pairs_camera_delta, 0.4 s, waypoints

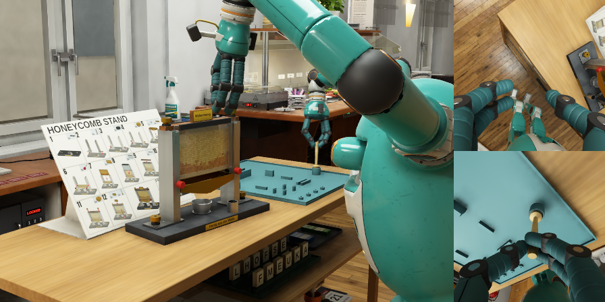R 308 -26 2029, -5 99 -14, 97 8 21, 0, tips 0 -9 145, 12 3 145, -12 12 147. L -13 -90 1059, -20 92 34, -25 -38 89, 38, tips 0 28 145, 12 -27 146, -12 -27 147. Base. Camera 480, 0 -98 -19

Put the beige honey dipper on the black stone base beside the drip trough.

R: position x=+0 y=-12 z=-2 grip=+1 thumb thumb_x=+0 thumb_y=+7 thumb_z=-3 index index_x=+0 index_y=-2 index_z=-1 middle middle_x=+0 middle_y=-9 middle_z=-3 | L: grip=-1 thumb thumb_x=+0 thumb_y=+0 thumb_z=+0 index index_x=+0 index_y=+0 index_z=+0 middle middle_x=+0 middle_y=-1 middle_z=-1 | base forward=+0 left=+0 turn_left=+0.0
